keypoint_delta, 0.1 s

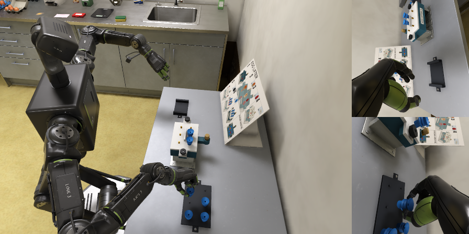R 63 854 453, 39 87 -31, 63 0 78, 10, tips 15 28 124, 17 64 125, 7 43 70, -10 40 62, -21 39 56. L -59 737 1076, 47 85 25, -47 0 88, 39, tips 16 -20 124, 23 -73 125, 7 -74 125, -10 -40 66, -21 -39 59. Base. Camera 938, 1 70 71, 100 -1 0

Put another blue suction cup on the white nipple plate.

R503462536503500506491500489t502519494i502481493m500500497r500500497l501500499 L500500500502500496497500504t501500500i500501500m500501500r500500500l500500500 B500500500
